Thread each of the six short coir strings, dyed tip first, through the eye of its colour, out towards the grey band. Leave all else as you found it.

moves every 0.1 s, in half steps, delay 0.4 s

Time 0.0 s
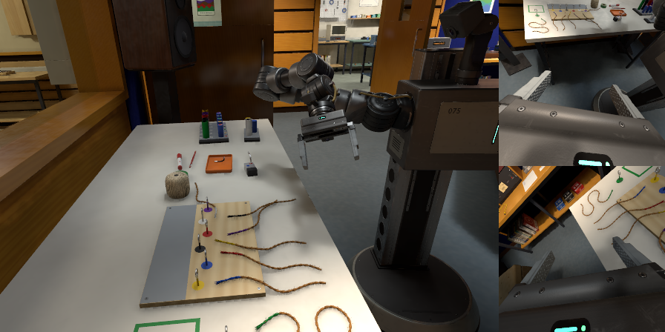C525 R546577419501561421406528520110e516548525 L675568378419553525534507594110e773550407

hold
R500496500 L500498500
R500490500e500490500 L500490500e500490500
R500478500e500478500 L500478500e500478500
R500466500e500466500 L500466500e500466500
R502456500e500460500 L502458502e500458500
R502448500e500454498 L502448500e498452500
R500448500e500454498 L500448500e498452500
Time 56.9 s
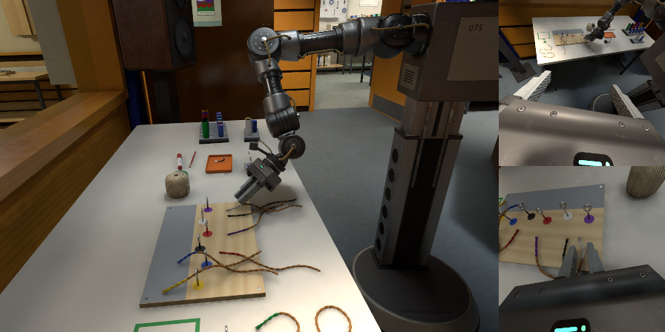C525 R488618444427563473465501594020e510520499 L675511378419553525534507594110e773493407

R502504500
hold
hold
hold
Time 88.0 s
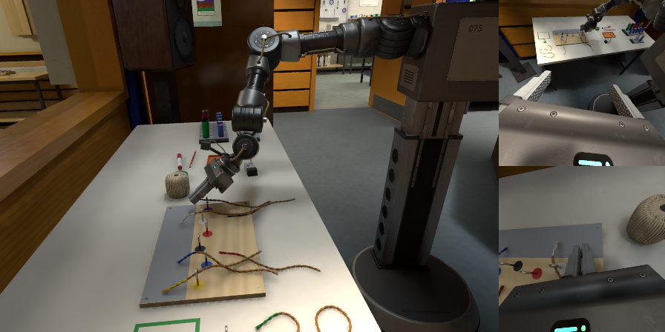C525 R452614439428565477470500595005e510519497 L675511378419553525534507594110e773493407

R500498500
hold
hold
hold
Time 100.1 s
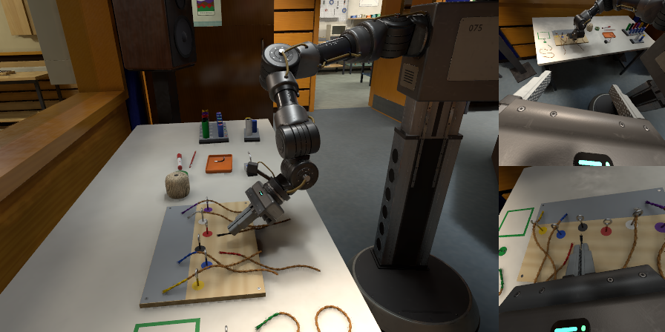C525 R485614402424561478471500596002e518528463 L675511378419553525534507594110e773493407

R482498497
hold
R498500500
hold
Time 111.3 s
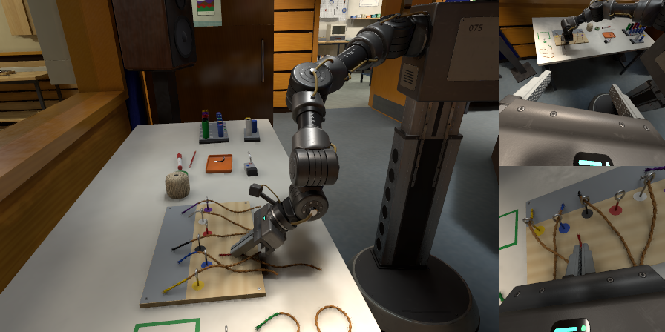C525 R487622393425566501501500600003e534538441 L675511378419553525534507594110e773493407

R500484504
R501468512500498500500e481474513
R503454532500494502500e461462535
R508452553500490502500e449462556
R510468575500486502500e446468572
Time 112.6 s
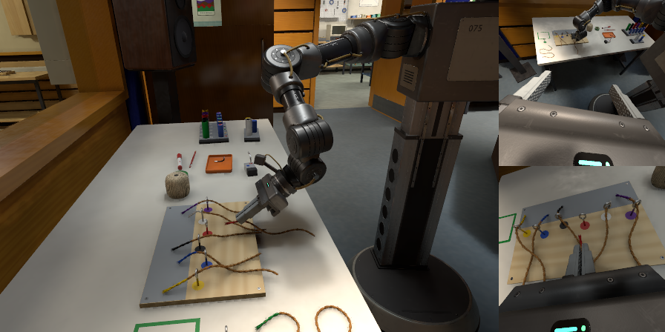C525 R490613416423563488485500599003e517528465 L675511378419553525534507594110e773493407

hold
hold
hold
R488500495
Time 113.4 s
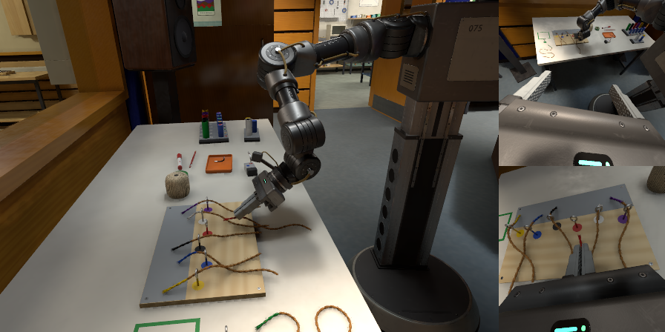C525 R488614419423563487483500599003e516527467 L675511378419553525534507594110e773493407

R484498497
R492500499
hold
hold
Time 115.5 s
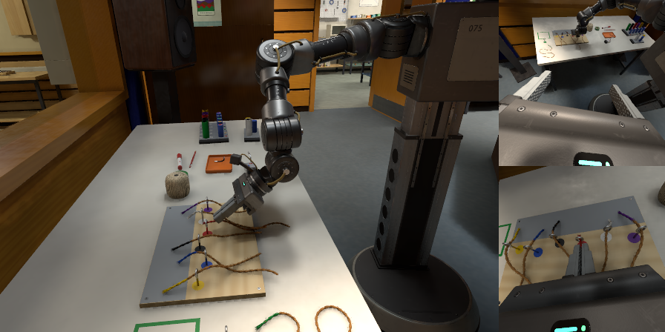C525 R475613415423563487483500599003e515526470 L675511378419553525534507594110e773493407

R481500492500500500529
R488500495
hold
hold
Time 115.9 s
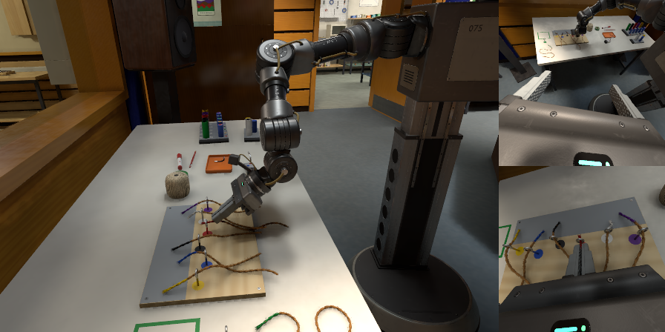C525 R473614414423563487483500599003e515526470 L675511378419553525534507594110e773493407

hold
hold
hold
hold
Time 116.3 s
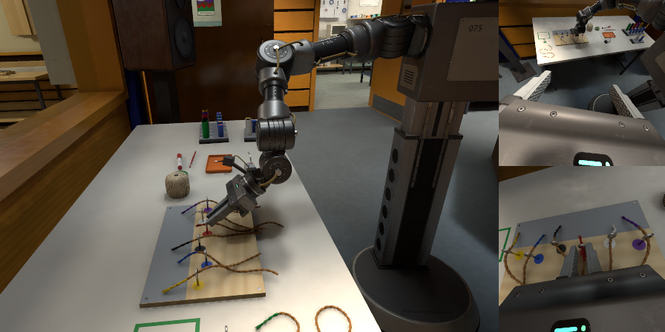C525 R471614413423563487483500599030e515526470 L675511378419553525534507594110e773493407

R490500499500502500500
R478500498500504498500
R468502496500506498500
R460504495500508498500
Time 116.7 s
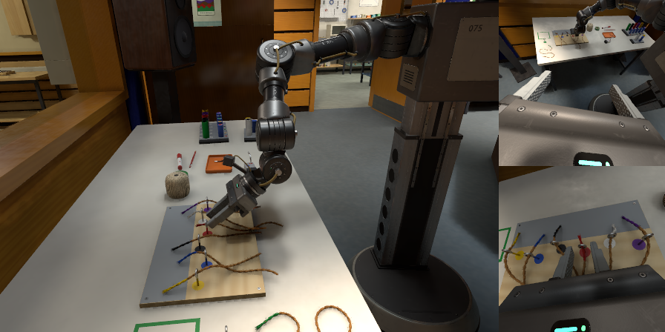C525 R471614413423563487483500599032e515526470 L675511378419553525534507594110e773493407

R464508495
R474508496
R486506501
hold
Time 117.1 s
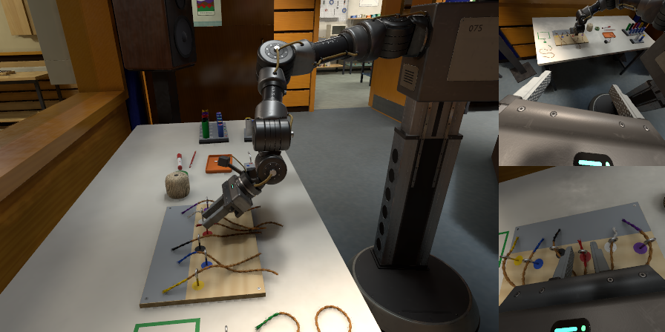C525 R466614413424564490486500599032e516527468 L675511378419553525534507594110e773493407

hold
R500498500500500500468
hold
hold
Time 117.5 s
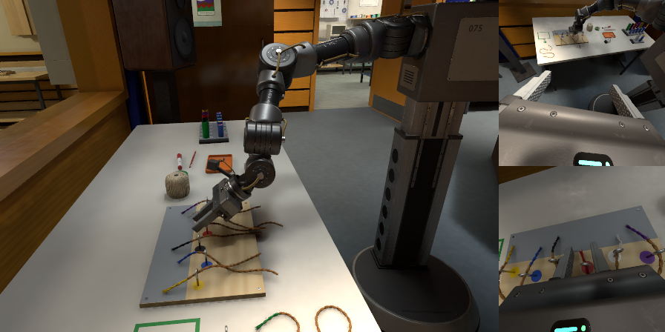C525 R461615412424564491488500599032e517528467 L675511378419553525534507594110e773493407

hold
hold
hold
R498500500
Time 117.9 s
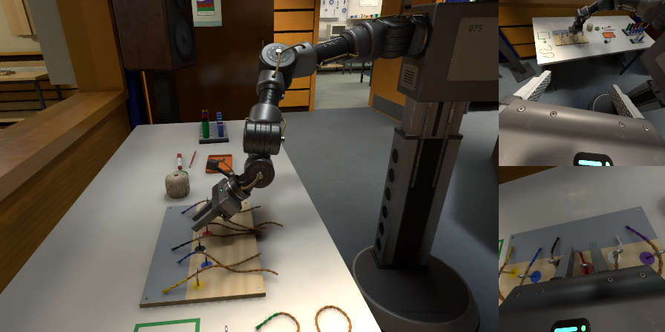C525 R461615412424564491488500599015e517528467 L675511378419553525534507594110e773493407

R486498499500498500500
R472496498500496498500
R454494496500492498500
R446492496500492498500
R448492496500492498500
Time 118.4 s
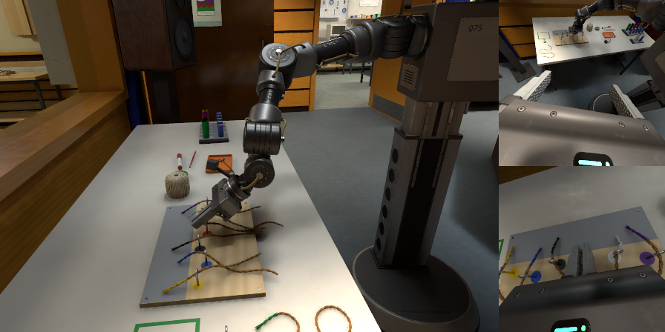C525 R461615412424564491488500599005e517528467 L675511378419553525534507594110e773493407

R460494495498494498500
R476496498
R492498499500498500500
hold
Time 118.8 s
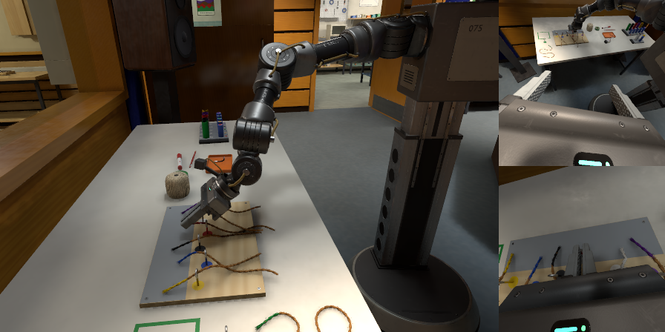C525 R452614411425565488484500599005e516528467 L675511378419553525534507594110e773493407

hold
hold
hold
R500500500500500500535
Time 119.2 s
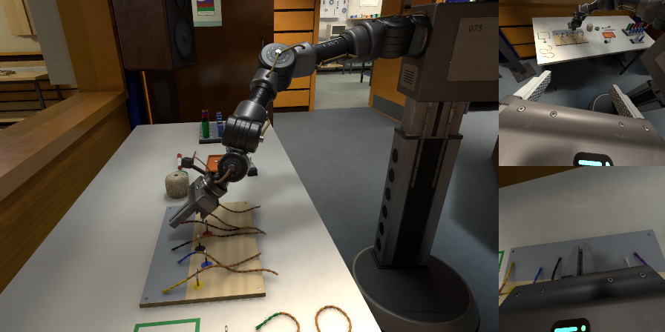C525 R448614411426566486481500598005e516528468 L675511378419553525534507594110e773493407

hold
hold
hold
hold
hold
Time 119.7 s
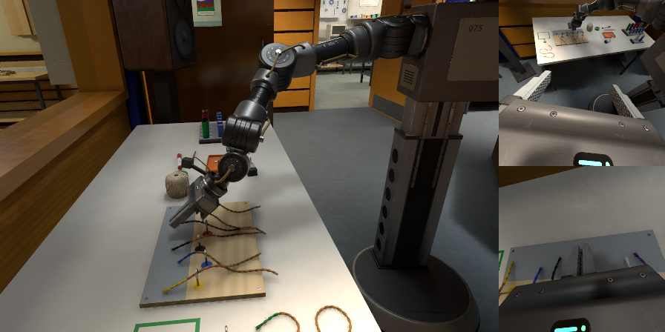C525 R448614411426566486481500598015e516528467 L675511378419553525534507594110e773493407

hold
hold
hold
hold
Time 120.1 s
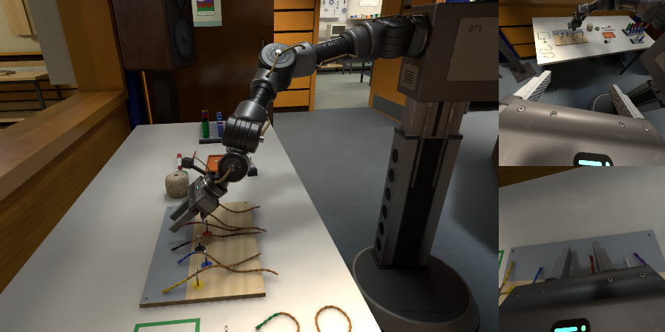C525 R448614411426566486481500598040e516528467 L675511378419553525534507594110e773493407

hold
R500484500500500500510
R504466500500500500520
R512442501e486462525
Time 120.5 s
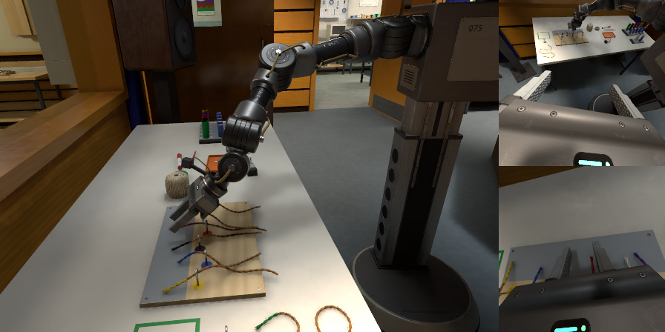C525 R448614411426566486481500598040e516528467 L675511378419553525534507594110e773493407

R526428500500498500500e483456535
R554434498500496500500e485460537
R582452498500496502500
R601466496500494502500
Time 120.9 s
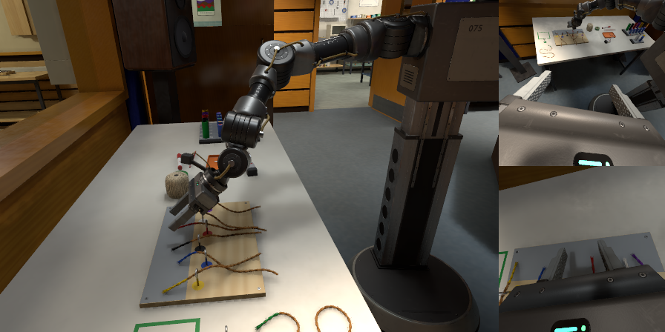C525 R449608411426566486481500598060e515524470 L675511378419553525534507594110e773493407

R605470494500494502500
R601474494
R591476493500496502500
R571480493
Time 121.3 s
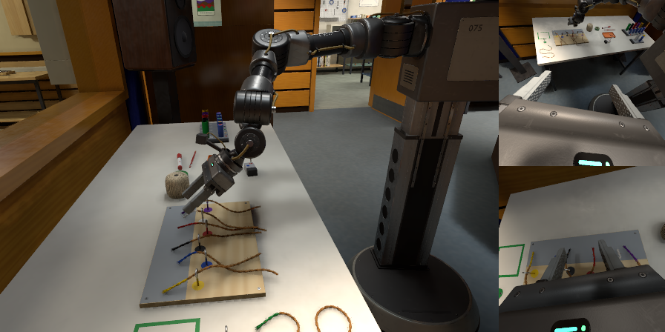C525 R466597411426565483477500597060e512518477 L675511378419553525534507594110e773493407

R548486496500498500500
R526494498
hold
hold
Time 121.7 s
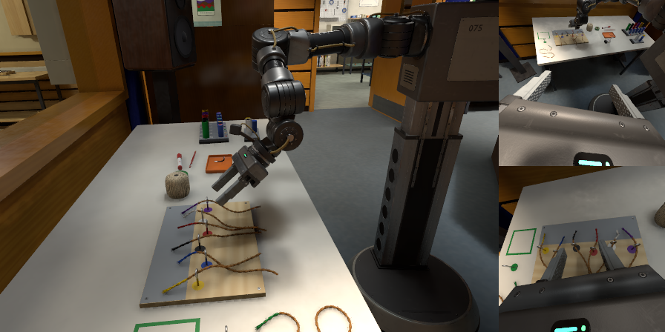C525 R481592410426564480475500597060e513517475 L675511378419553525534507594110e773493407

hold
hold
hold
hold
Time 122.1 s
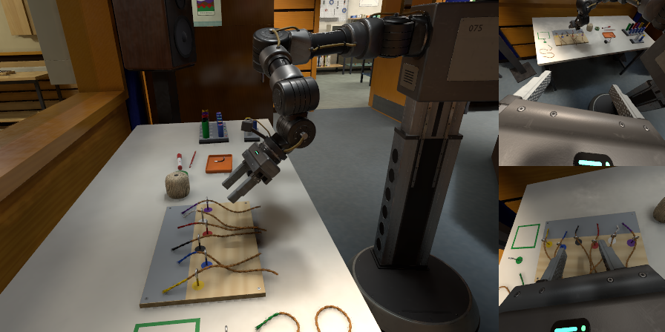C525 R484592409426564480474500597060e513517473 L675511378419553525534507594110e773493407

hold
hold
hold
hold
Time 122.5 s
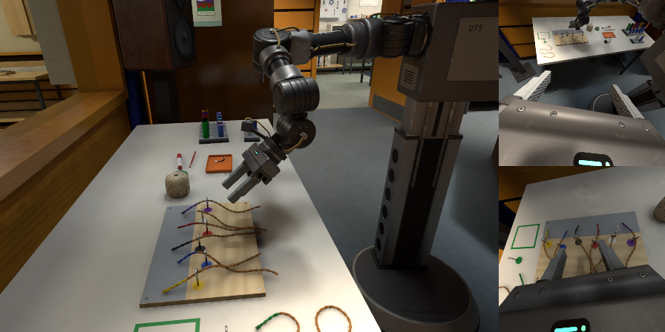C525 R484592409426564480475500597060e513517473 L675511378419553525534507594110e773493407

hold
hold
hold
hold
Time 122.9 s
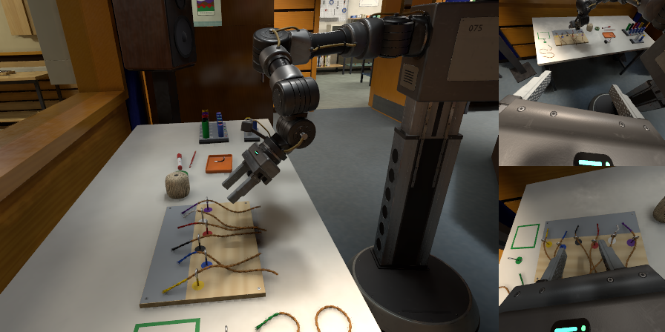C525 R484592409426564480475500597060e513517473 L675511378419553525534507594110e773493407

done
